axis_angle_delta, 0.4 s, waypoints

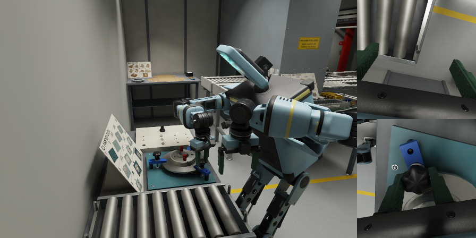R 426 13 77, 0 0 -100, 98 20 0, 37. L 438 279 199, 0 0 -100, -97 23 0, 110. Base. Camera 886 806 622, -37 -86 -34, -92 40 -1

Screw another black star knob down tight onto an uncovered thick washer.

right position: 0.0 0.0 0.0; rotation: -0.84 0.51 0.19 0.5; gripper: 4.9
left position: 0.0 0.0 0.0
base: 0.0 0.0 0.0
